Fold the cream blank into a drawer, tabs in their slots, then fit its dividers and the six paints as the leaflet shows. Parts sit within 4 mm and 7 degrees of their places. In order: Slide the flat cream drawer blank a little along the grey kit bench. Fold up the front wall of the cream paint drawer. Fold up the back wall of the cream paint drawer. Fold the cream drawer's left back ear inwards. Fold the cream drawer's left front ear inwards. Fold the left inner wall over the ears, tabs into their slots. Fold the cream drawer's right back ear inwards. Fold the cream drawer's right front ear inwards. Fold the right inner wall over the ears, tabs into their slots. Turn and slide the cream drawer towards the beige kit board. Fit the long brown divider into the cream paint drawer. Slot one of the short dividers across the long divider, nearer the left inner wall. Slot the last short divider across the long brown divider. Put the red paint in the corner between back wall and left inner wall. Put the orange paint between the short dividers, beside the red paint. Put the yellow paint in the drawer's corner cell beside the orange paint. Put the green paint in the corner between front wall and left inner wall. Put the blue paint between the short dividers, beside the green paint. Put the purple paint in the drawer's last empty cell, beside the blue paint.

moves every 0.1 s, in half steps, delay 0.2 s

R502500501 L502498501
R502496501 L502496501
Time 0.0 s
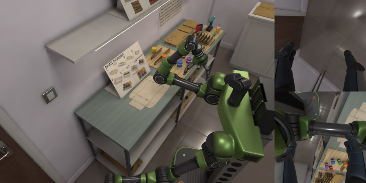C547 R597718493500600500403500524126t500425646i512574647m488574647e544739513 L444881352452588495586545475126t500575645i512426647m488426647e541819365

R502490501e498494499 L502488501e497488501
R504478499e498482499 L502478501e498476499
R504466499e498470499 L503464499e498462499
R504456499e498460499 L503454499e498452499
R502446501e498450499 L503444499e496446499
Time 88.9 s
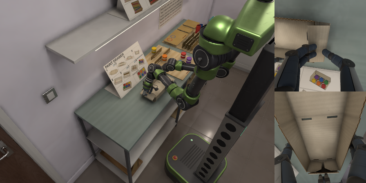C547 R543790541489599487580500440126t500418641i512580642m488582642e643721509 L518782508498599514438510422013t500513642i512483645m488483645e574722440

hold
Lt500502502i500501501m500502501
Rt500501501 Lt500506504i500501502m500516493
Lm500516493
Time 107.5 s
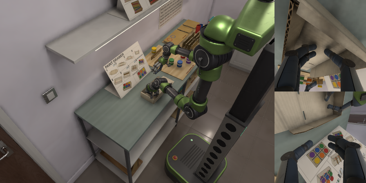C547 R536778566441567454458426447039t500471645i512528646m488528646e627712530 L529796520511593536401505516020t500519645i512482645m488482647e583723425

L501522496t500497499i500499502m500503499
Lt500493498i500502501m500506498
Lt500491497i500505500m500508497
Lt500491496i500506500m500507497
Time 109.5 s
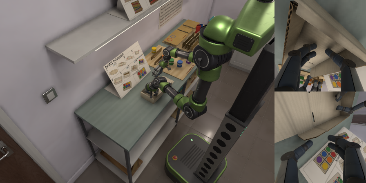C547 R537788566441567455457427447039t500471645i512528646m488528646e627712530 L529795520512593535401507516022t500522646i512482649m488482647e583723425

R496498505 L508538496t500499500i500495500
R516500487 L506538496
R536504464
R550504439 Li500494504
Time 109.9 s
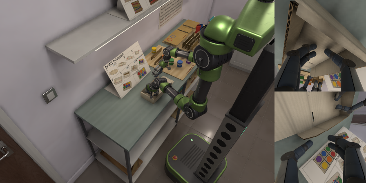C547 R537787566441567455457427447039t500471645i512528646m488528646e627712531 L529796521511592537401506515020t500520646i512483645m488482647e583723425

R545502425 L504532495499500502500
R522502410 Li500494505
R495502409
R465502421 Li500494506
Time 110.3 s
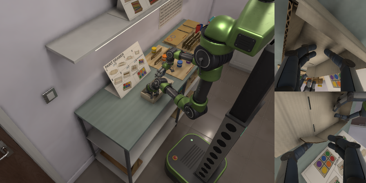C547 R544787558441567455457427447040t500471645i512528646m488528646e635717523 L529796521511592537401505515019t500519645i512482644m488482647e583723425

R444500443 Li500493506
R434500470
R440496489 Li500492507
R461484501
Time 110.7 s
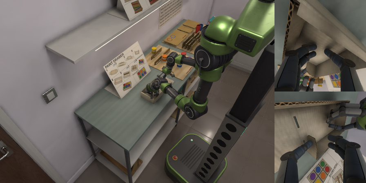C547 R540787543441567455457427447040t500471645i512528646m488528646e636718517 L529796521510592537401505515019t500519646i512483645m488482647e583723425

R485462505 Li500491507
R507430505
R529414502 Li500490507
R570430496
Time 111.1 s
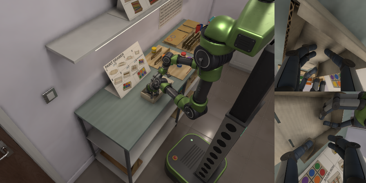C547 R534785542441567455457427447040t500471645i512528646m488528646e633717518 L529796521511592537401505516019t500519646i512483645m488482647e583723425

R608464491 Li500489507
R632492482 Li500488507
R639504476
R636510471
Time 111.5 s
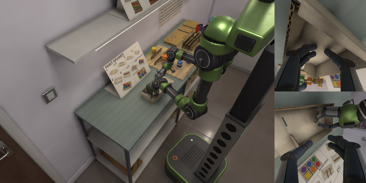C547 R544773542441567455457427447040t500471645i512528646m488528646e643721514 L529796521511592537401506516019t500519646i512484645m488482647e583723425

R626518470 Li500487508
R597534474 Li500486508
R562552482
R522572497 Li500485507
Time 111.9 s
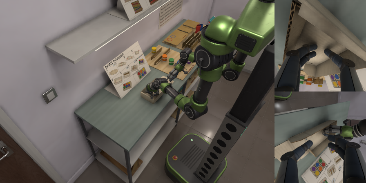C547 R568774537441567455457427447040t500471645i512528646m488528646e662723503 L530796521511592537401505516019t500519646i512484645m488482647e583723425

R491576512 Li500484506
R462556529 Li500483506
R441530540
R422510544 Li500483506
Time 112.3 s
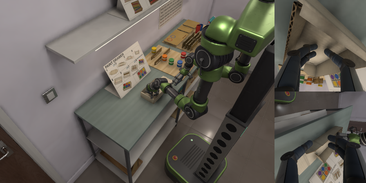C547 R575784535441567454458427447040t500471645i512528646m488528646e667723499 L530795520511592537401505516018t500519646i512485646m488482647e583723425

R413502534 Li500483506
R405500508 Li500482506
R408500479
R425502454
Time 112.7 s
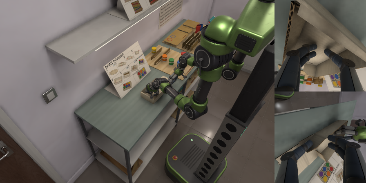C547 R564787542441567454458427447040t500471645i512528646m488528646e656723507 L529795521511592537401505516019t500519646i512483646m488482647e583723425

R452502440 Li500482507
R482502434 Li500482507
R498496442 Li500482507
R504484465 Li500481507
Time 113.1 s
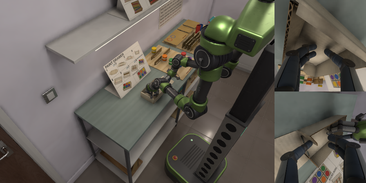C547 R551788534442567455457427447040t500471645i512528646m488528646e650722509 L529796521511592537401505516019t500519646i512483646m488482647e583723425

R503462491
R498430512
R501414532501500498500
R511432568505498491500
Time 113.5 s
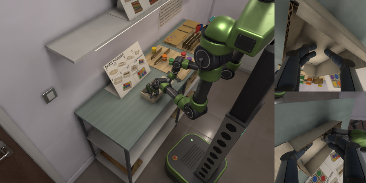C547 R551785528441567455457427447040t500471645i512528646m488528646e653723507 L529796521511592537401505516019t500519646i512483646m488482647e583723425

R525466601508494484500
R534500621511490476500
R542522624512490473500 Li500480507
R547542617515490469500
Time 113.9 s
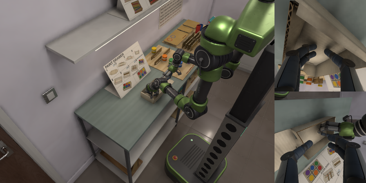C547 R554773540446572456455431444040t500471645i512528646m488528646e648722511 L529795521511592537401505516019t500519646i512483646m488482647e583723425

R550558608518490468500
R548576590521492467500
R541578568519494471500
R528558540514496480500
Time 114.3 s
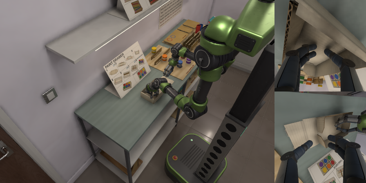C547 R561779558460582459448443436040t500471645i512528646m488528646e643720517 L529796521511592537401505516019t500519646i512483646m488482647e583723425

R513530517
hold
hold
hold
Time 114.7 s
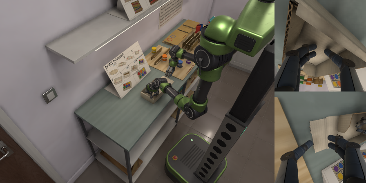C547 R568789567472590465444456430040t500471645i512528646m488528646e639719521 L529796521511592537401505516019t500519646i512483646m488482647e583723425

hold
R497502501 Li500480507
R495504502
hold
hold
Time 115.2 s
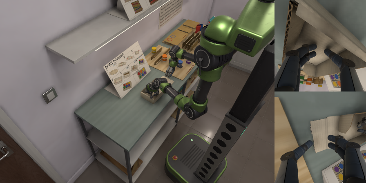C547 R568789567473590466444456430040t500471645i512528646m488528646e639719521 L529796521511592537401505516019t500519646i512483646m488482647e583723425

hold
hold
R494520498 L507534498i500479507
R489534494500498500500 L508534501
R484534490
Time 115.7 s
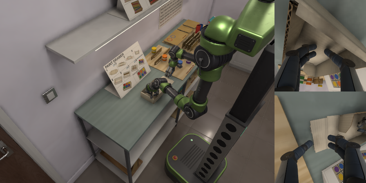C547 R567790567472590466444456430040t500471645i512528646m488528646e639719521 L529796521511592537401505516019t500519646i512483646m488482647e583723425

R483520487
R481508482 Li500478507
R480502478
R483500481
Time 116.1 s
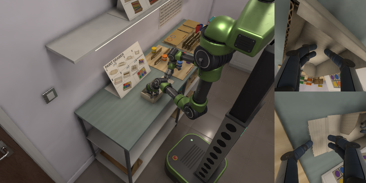C547 R565794564473590466444457429039t500471645i512528646m488528646e637718521 L529796521511593536401505516019t500519646i512483646m488482647e583723426

R487500484 Li500477507
R488496487498500499500t500505500
R486488486501500498500t500508500 Li500476507
R487482484503500497500t500511499
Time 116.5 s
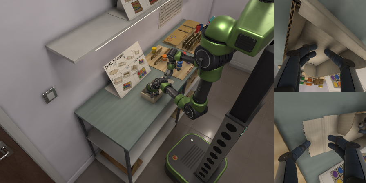C547 R563793563473591467444458429046t500464646i512528646m488528646e637718520 L530796521511593536401505516019t500519646i512484645m488482647e583723426

R487476484506500496500t500514498 Li500476507
R483476481507500494500t500517498
R482476479507500492500t500520497 Li500475507
R479478475510500491500t500522496
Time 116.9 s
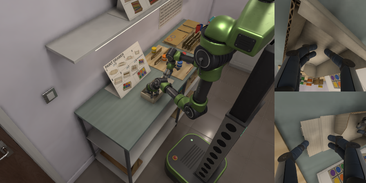C547 R562790561476592471443462427050t500460647i512528646m488528646e637718519 L530796521511593536401505516019t500519646i512484645m488482647e583723426

R478482473510500491500t500523496
R476486472509498493500t500524495
R479490475504498495500t500523495
R500492500t500520496
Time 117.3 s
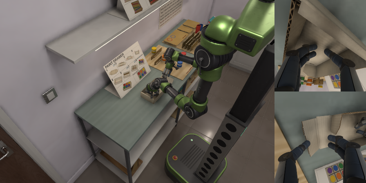C547 R560784559483596480440473425043t500468645i512528646m488528646e634718517 L530796521510593536401505516019t500519646i512484645m488482647e583723426

R524496532496500501500 Li500474507
R542514560494502504500t500493502 Li500475507
R547538564494500504500t500486504
R535540545t500485504 Li500477507
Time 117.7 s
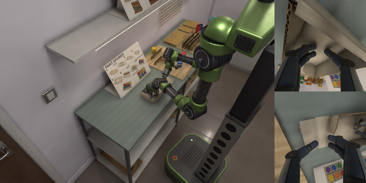C547 R561783560484596479441474424024t500487641i512528646m488528646e634718517 L529796521511592537401505516020t500519646i512482645m488482647e583723426

R517524523t500491502
Li500477507
hold
Li500477507
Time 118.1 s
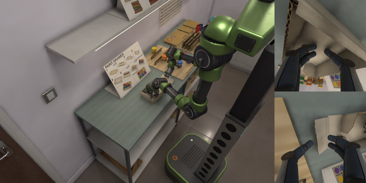C547 R566788567482596477441471425039t500472645i512528646m488528646e637718519 L529796521511593536401505516019t500519646i512483645m488482647e583723426

R498506499t500495500i500504500m500504500
R495524492506504507500t500492500i500508500m500508500
R486542480513506511500 Li500478507
R471540462516506508500t500495500
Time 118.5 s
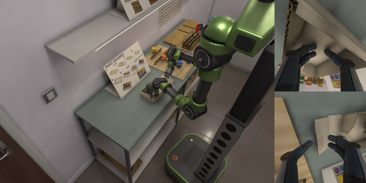C547 R566788566482596478441471425043t500469645i512529646m488529646e637718519 L529796521511593536401505516019t500519646i512483645m488482647e583723426

R458522451514502503500
R455502447516502497500
R460490453519502494500
R467482462522502491500
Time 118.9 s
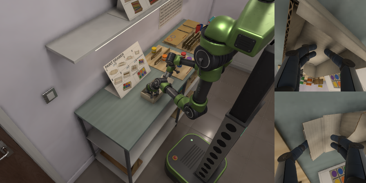C547 R561794560477596486440475424055t500463645i512535646m488536646e638719516 L529796521511593536401505516019t500519646i512483645m488482647e583723426

R473478469523500489500
R479474477511500493500t500501500 Li500478507
R483470483497500501500
R485468488478498509500t500502500
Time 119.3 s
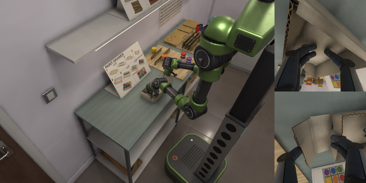C547 R556790553483598500438489422058t500460646i512535646m488536646e635719512 L529796521511593536401505516019t500519646i512483645m488482647e583723426

R488466491463498514500t500505499i500497500m500497500
R488468491456496516500t500508499i500495500m500495500
R488472493453496519500t500509499 Li500479508
R486476491453494519500t500503500i500502500m500502500
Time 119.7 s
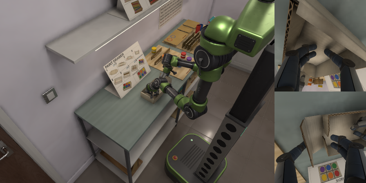C547 R554785551478597488440476424058t500460645i512535646m488535646e635719513 L529796521511593536401505516019t500519646i512483645m488482647e583723426

R485480488454494521500
R487484489463494520500
R490490492470498519500t500501501 Li500478507
R492494493475498516500
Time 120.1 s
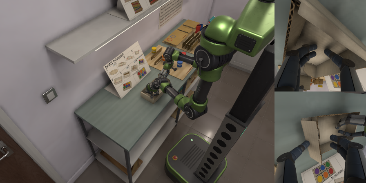C547 R552779548467586461447449432055t500462645i512535646m488535646e635718517 L530796521511593536401505516019t500519646i512484645m488482647e583723426

R492498493477500517500
R492498493477500517500 Li500477507
R493494495479500518500
R493492495479500518500
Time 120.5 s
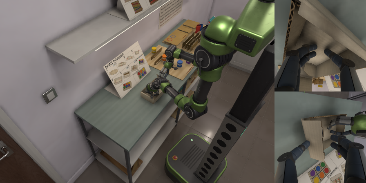C547 R551777547461578451452438439054t500464646i512535646m488535646e636718518 L530796521511593536401505516019t500519646i512484645m488482647e583723426

R495490496477500517500
R493486495473500520500
R493482495468500524500
R490482492467500526500
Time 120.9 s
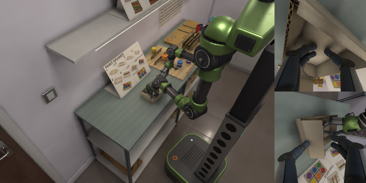C547 R549775545453565441460424449056t500462646i512535646m488536646e638719520 L529796521511593536401505516019t500519646i512483645m488482647e583723426

R490490492470500523500
R491496495481500517500
hold
Rt500501499
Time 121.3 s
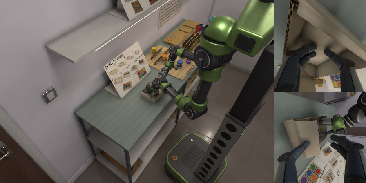C547 R548772543445547431471412463055t500463646i512535646m488536646e639718521 L529796521511593536401505516019t500519646i512483645m488482647e583723426

hold
hold
Lt500501500
Rt500499500
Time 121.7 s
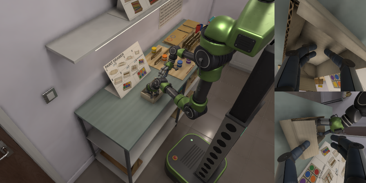C547 R548772543445546431472411464054t500464645i512535646m488536646e639718521 L529796521511593536401505516019t500519646i512483645m488482647e583723426

R497506501497500501500t500504500i500496500m500495500
R492510497494498504500
R489518494492498505500t500504501i500496501
R488526491t500504500i500496500m500496500
R490530492t500500501i500499500m500499500
R490530492501500498500t500503500i500497500m500496500
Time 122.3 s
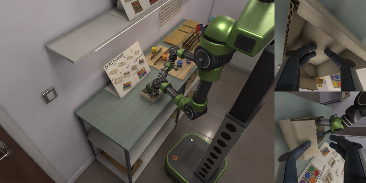C547 R547773542444543429474410466047t500468645i512532646m488532646e638718522 L529796521511593536401505516019t500519646i512483645m488482647e583723426

R490530492509500493500t500505499i500495499m500494499
R489530490519500483500t500504499i500494499 Li500478508
R488530487524500481500t500495501i500499500m500500501
R487526489522500480500t500491503m500502501 Lt500499500
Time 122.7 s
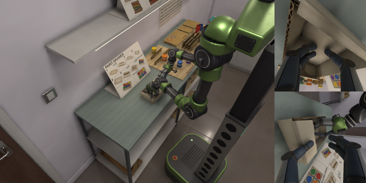C547 R546777541445544429473410465035t500476644i512529646m488528646e637718523 L530796521511593536401505516019t500520646i512484645m488482647e583723426

R490522492516500487500t500486504
R493520495t500484505
R499504502497500501500t500483504
R506476513485500512500t500481504 Li500476507
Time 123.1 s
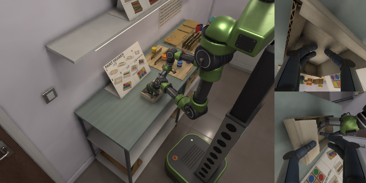C547 R545780540450559437464419453029t500481642i512527646m488527647e636718520 L530796521510593537401505516019t500519646i512485645m488482647e583723426

R524464532480498514500t500480503
R543472558483498513500t500484502
R560492580486500510500t500491501 Li500477507
R569512591489500507500t500496500
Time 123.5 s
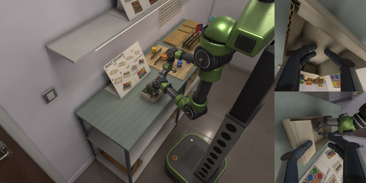C547 R547776542448554434467416457045t500465646i512528646m488528647e638718521 L529796521511592537401505516019t500519646i512483645m488482647e583723426

R570528594491500507500t500499500
R564540587491500507500t500502500
R548540567492500505500t500508499
R529526538t500509499
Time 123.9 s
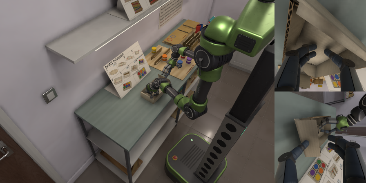C547 R557776555446548431471412462050t500460647i512528646m488528647e639717526 L529796521511593536401505516019t500519646i512483645m488482647e583723426

Rt500508499
hold
hold
hold
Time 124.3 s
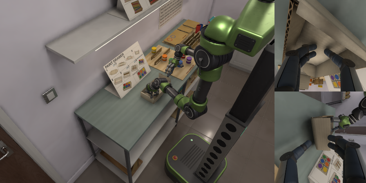C547 R563781563445544429473410466041t500469646i512528646m488528647e639716532 L529796521511593536401505516019t500519646i512483645m488482647e583723426

Rt500504500i500498501m500498501
Rm500495499
Rt500504500
Rt500504500i500498501m500495499
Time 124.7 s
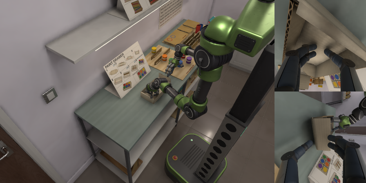C547 R563781563445544429473410465038t500472646i512527647m488527647e639716532 L529796521511593536401505516019t500519646i512483645m488482647e583723426

Rt500504500i500497501m500495499 Li500478507
Rt500504500i500497500m500495498
Rt500504500i500496500m500495499
Rt500504500i500496500m500495499
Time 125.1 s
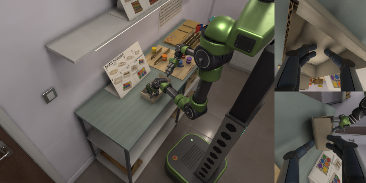C547 R563781563445544429473410465027t500477646i512524648m488520645e639716532 L529796521511593536401505516019t500519646i512483645m488482647e583723426

Ri500496500m500495499
Ri500496499m500495498
Ri500495499m500495498
Rm500495498
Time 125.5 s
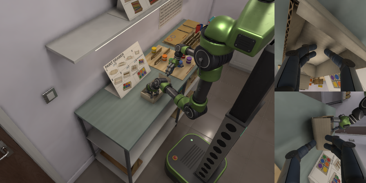C547 R563781563445544429473410465020t500481646i512521648m488515644e639716532 L529796521511593536401505516019t500519646i512483645m488482647e583723426

Ri500496500m500495498
R496506499i500497500m500495498
R480530480506502496500m500495498
R463550457512502491500m500495498
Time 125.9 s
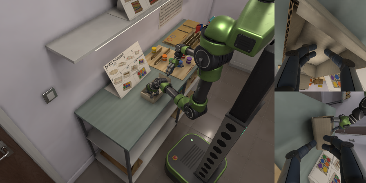C547 R563781563445544429473410465014t500481646i512516647m488509642e639716532 L529796521511593536401505516019t500519646i512483645m488482647e583723426

R452542440508502495500m500495498
R451516437500500500500m500495498
R455494443494500504500m500495498
R460486451493500506500m500495498
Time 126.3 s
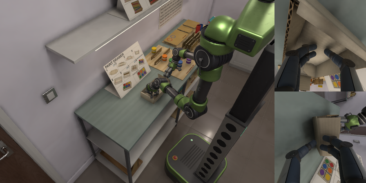C547 R557787555446548431470412462011t500481646i512515647m488504639e638716528 L529796521511593536401505516019t500519646i512483645m488482647e583723426

R471490468506504500500m500495498
R481496482521508495500m500495498
R488502491531510490500m500495497
R489506494536512490500t500500499m500496497 Li500478507
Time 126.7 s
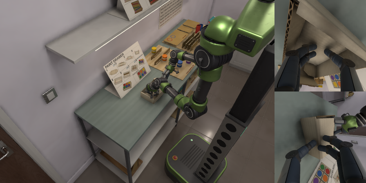C547 R552785548444548432471412462009t500481646i512515647m488499638e637717525 L529796521511593536401505516019t500519646i512483645m488482647e583723426

R489508496538512490500m500496497
R489508496538512490500t500499499m500496497
R491506497539508491500t500499500m500496497
R493504495541504494500t500499501m500496497
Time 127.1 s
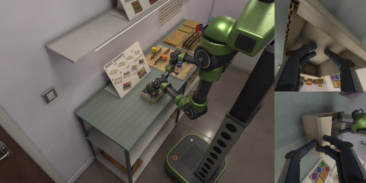C547 R550786547444566450462426445006t500481645i512516647m488494634e643720516 L529796521511593536401505516019t500519646i512483645m488482647e583723426

R495504496541500494500m500496496
R497504497541500494500
R497504497541500492500 Li500479508
R497504497541500492500t500502500m500497497
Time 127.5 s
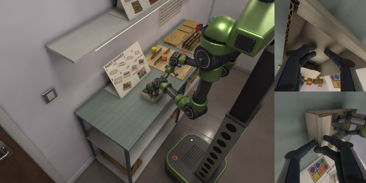C547 R549786547446578468459442429005t500480646i512516647m488489630e647722511 L529796521511593536401505516019t500519646i512483645m488482647e583723426

R497504497541498494500
R499506497538494495500t500501500
R498508499536492496500t500501499m500499498 Li500478507
R498508499536492496500m500499498
